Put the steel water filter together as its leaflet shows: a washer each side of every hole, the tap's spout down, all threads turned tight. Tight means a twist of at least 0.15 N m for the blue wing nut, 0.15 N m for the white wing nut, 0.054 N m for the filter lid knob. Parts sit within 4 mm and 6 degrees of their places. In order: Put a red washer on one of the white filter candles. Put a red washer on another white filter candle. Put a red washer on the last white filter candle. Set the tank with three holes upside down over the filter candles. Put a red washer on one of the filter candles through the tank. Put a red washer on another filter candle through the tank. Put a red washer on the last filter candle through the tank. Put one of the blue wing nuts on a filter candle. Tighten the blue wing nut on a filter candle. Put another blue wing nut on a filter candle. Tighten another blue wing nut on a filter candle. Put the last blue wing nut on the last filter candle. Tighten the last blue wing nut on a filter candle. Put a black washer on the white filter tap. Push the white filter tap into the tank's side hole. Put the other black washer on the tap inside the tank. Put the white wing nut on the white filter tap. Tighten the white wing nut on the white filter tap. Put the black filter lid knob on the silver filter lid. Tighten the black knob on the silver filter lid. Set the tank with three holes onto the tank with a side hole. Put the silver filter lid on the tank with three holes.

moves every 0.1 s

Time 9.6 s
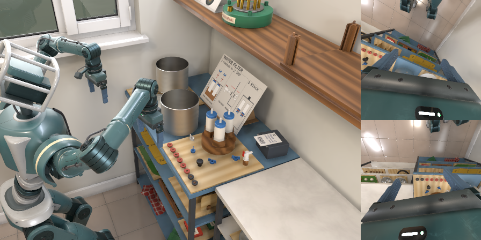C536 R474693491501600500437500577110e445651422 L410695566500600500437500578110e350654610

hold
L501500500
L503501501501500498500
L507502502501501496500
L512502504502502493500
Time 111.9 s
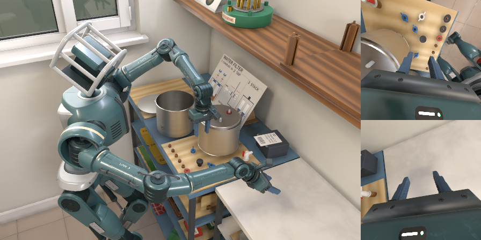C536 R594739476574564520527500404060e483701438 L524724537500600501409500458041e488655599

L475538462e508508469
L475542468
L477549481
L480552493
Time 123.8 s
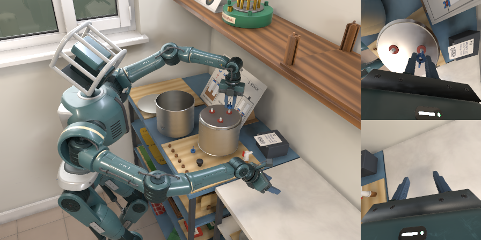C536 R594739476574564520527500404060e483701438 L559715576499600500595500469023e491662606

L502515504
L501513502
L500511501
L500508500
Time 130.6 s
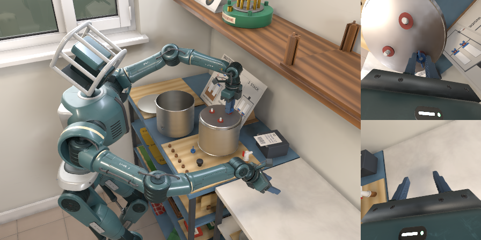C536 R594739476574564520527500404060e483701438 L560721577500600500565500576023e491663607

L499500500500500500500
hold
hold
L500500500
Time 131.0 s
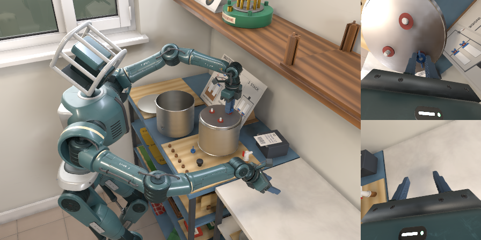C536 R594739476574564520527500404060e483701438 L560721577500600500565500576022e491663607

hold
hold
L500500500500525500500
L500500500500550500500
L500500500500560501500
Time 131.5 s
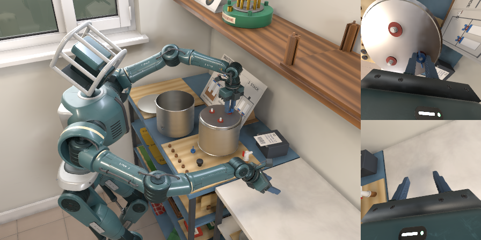C536 R594739476574564520527500404060e483701438 L560721577500600500592500540022e491664608

L500500500500561501500
L500500500500562501500
L499500500500562501500e500502502
L499500500500561501500
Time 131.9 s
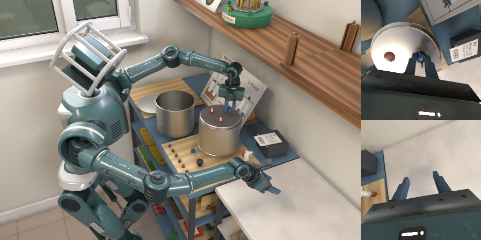C536 R594739476574564520527500404060e483701438 L560721577500600500589500455022e492666609

L500500500500562501500
L500500500500562501500
L500500500500561501500
L499500500500562501500
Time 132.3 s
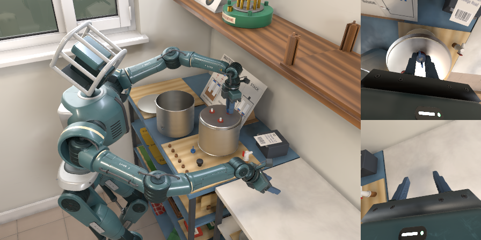C536 R594739476574564520527500404060e483701438 L560721577500600500520500402022e492668610

L499500500500562501500
L500500500500562501500
L500500500500562501500
L500500500500561501500
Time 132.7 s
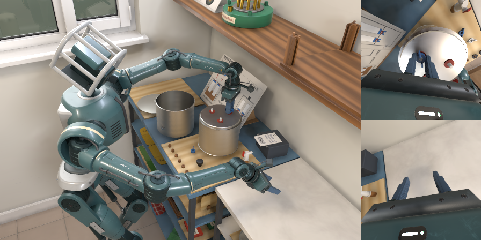C536 R594739476574564520527500404060e483701438 L560721577500600500445500416022e493671611

L500500500500561501500e500501500
L499500500500562501500
L499500499500562501500
L499500499500562502500
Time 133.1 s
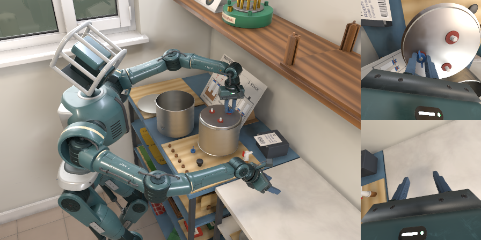C536 R594739476574564520527500404060e483701438 L560722577501600500400501501022e493672612

L499500500500562502500
L500500500500561502500
L500500500500561501500
L499500500500562501500
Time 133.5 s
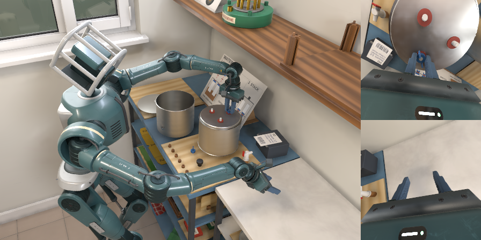C536 R594739476574564520527500404060e482701438 L560722577501600500438500578022e493674612

L499500500500562501500
L499500500500561501500
L500500500500558501524e501500498
L500500500500537501500
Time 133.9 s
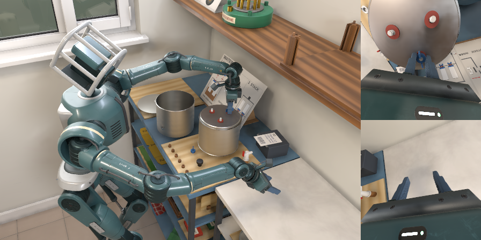C536 R594739476574564520527500404060e483701438 L560722577500600500516500599028e494675612

hold
L500500500500502500500
hold
hold
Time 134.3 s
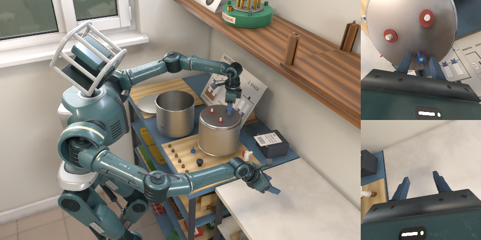C536 R594739476574564520527500404060e483701438 L560722577500600500521500598046e494675612

L500500500500496500500
L500500500501476500500
L500500500501454500500
L500500500500442499500
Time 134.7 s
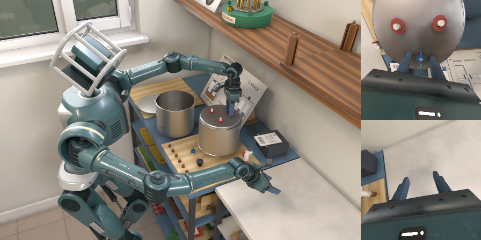C536 R594739476574564520527500404060e483701438 L560722577500600500488500599046e494675612

L500500500500439499500
L500500500500439499500
L500500500500439499500e499494499
L500500500500440499500
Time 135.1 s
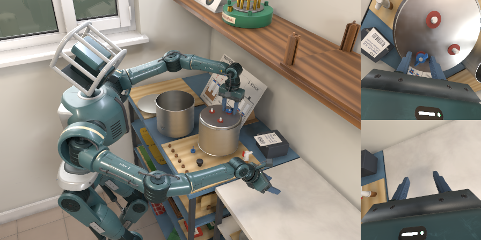C536 R594739476574564520527500404060e483701438 L560722577500600500411500545046e493673612

L500499500500440500500
L500500500500440500500
L500500500500439499500
L500500500500439499500
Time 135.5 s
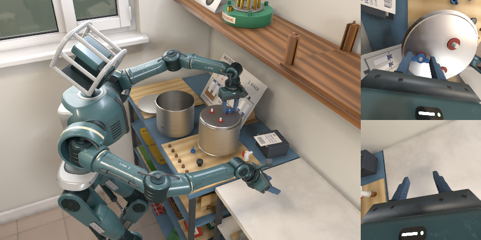C536 R594739476574564520527500404060e483701438 L560722577500600500408500460046e493672611

L500500500500440499500e500494498
L500500500501440499500
L500500499501439499500
L500500500500439499500
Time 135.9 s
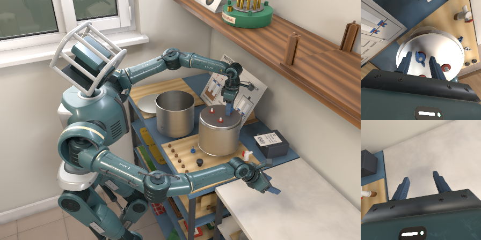C536 R594739476574564520527500404060e483701438 L560722577500600500462501408046e493670610

L500500500500440499500
L500500501500440500500
L499500500500440500500e498493497
L500500500500439499500
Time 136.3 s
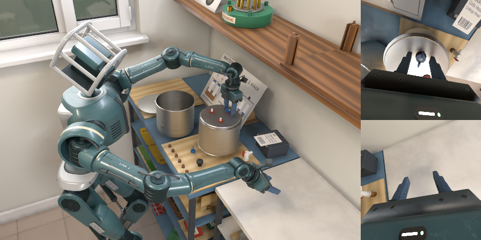C536 R594739476574564520527500404060e483701438 L560722577500600500556500417046e492668610

L500499500500443499500
L500500500500464500500
L500500500500486500500
hold
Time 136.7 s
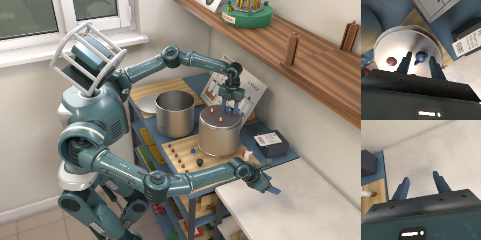C536 R594739476574564520527500404060e483701438 L560722577500600500585500448046e492667609

L500500500500500500500
L500500500500500500467
hold
hold
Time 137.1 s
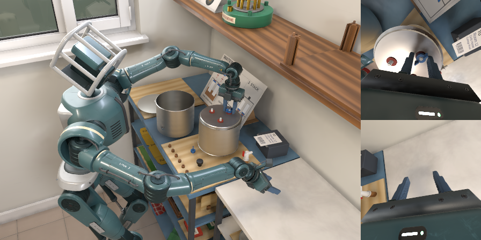C536 R594739476574564520527500404060e483701438 L560722577500600500586500448030e492667609

hold
hold
hold
L500500500500504500500
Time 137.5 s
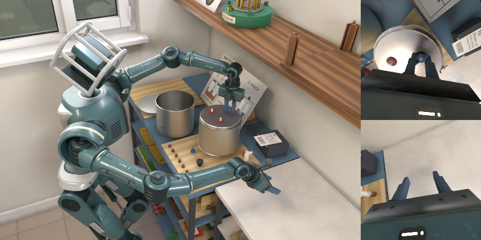C536 R594739476574564520527500404060e483701438 L560722577500600500585500448023e492667609

L500500500500524500500
L500500500500546500500
L500500500500558501500
L500500500500561501500
